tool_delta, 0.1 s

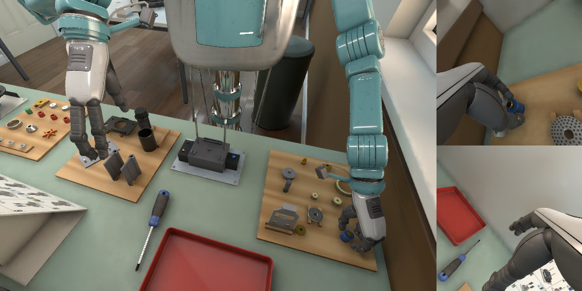R -185 262 280, 0 100 0, -5 0 -100, 96, tips 15 -12 123, 21 106 124, 4 106 125. L 322 535 189, 0 100 0, -24 0 97, 18, tips 15 -24 124, 15 -70 125, 6 -43 74. Base. Camera 567, 0 74 67, 100 -1 0

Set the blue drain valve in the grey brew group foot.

R500500500 L500500500500500500499t500498500i500500500m500499500 B500500500
